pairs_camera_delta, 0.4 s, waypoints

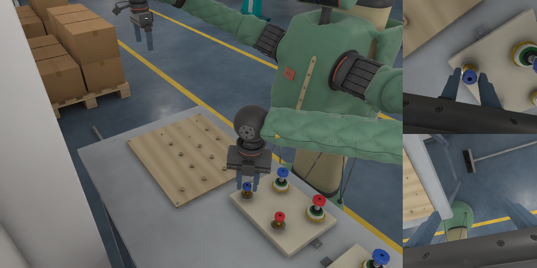R -226 -361 1195, 3 81 59, -51 -49 70, 110. L 126 142 833, 3 81 59, 98 9 -19, 32. Camera 1497, -3 -81 -59

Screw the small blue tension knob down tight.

R: position x=+0 y=+0 z=+0 rotation rx=+0.2 ry=+0.0 rz=+0.0 | L: position x=+0 y=+0 z=+0 rotation rx=-1.6 ry=-42.8 rz=-31.2
